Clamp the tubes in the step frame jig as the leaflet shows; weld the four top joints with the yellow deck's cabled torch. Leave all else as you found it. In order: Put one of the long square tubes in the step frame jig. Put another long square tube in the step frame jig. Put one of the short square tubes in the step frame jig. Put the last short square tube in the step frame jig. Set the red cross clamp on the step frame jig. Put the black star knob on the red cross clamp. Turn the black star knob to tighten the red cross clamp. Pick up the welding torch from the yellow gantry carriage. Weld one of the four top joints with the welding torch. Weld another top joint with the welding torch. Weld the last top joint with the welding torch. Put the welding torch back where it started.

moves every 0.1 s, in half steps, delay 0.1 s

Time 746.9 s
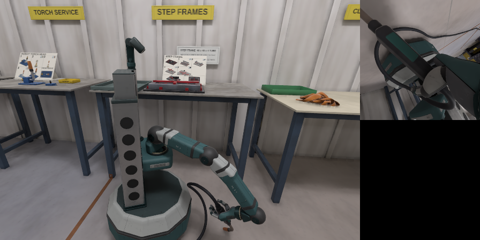C521 R556702435461510591425554462034t513522624i524571628m502572625e539621435

R502506501e502506501
R502508501
R500506500
R500504500e502504501
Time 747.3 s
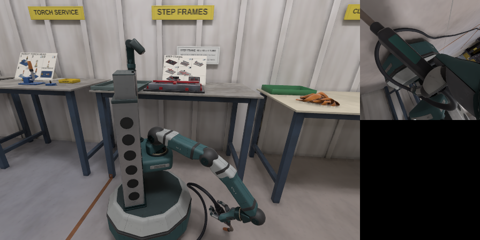C521 R556704435461510591425554462034t513522624i524571628m502572625e539622435

R502506501
hold
hold
hold
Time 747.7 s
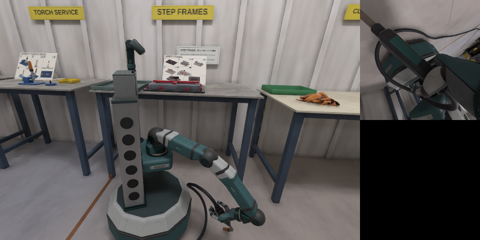C521 R556704435461510591425554462034t513522624i524571628m502572625e539623435

Rm502492502
Rm502486495
Rm501486495
Rm501486494
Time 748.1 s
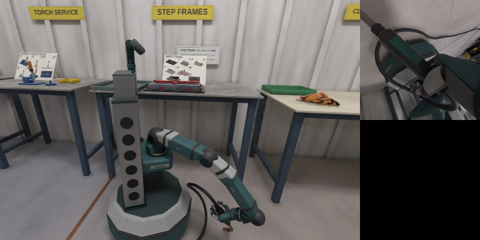C521 R556704435461510591425554462027t513522624i524571628m504558621e539623435

Rm501487493
Rm501488492
Rm500489491
Rm500492492
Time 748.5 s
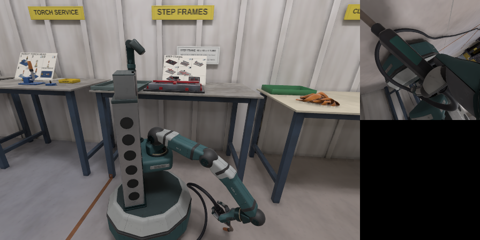C521 R556704435461510591425554462020t513522624i524571628m505544612e539623435

Rm500495495
Rm501496496
Rm501496496
Ri500498500
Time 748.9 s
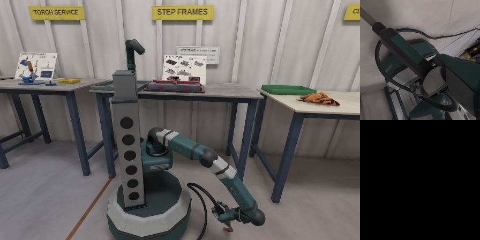C521 R556704435461510591425554462016t513523624i524570628m506537606e539623435

Ri500497500
Ri500496500m499500500
Ri502504500m499502502
Ri502516500m499504504
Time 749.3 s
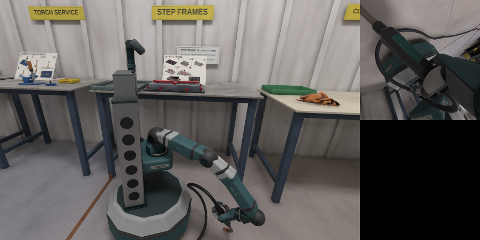C521 R556704435461510591425554462016t513522624i525570629m505537606e539623435

Ri499516500m500505505
Ri495516499m500504504
Ri498514498m500500501
Ri501508499m500495497
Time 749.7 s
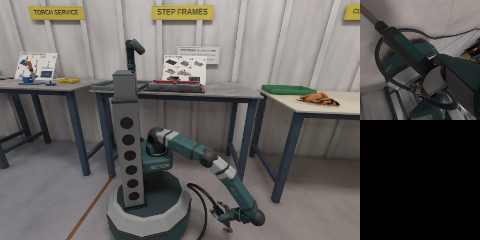C521 R556704435461510591425554462030t513522624i523591628m505543612e539623435

Rm500491492
Ri502501500m499490490
R502500501i501503499m499492490
Rm500496494
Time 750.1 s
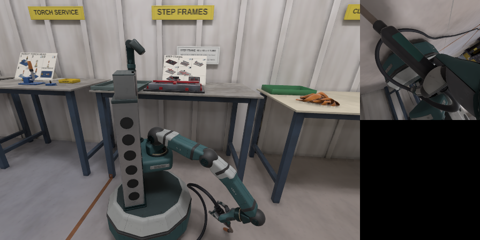C521 R556704435461510591425554462027t513522624i525595627m504533601e539623435

Rm501501501
Rm501507508
Rm500510510
Rm499510509
